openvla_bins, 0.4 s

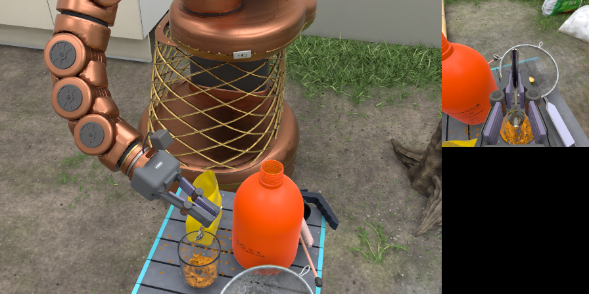R -22 110 702, 80 59 -11, -50 56 -66, 7. Camera 1057, 0 -76 -65

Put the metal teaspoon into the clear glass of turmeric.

128 139 138 130 126 130 14
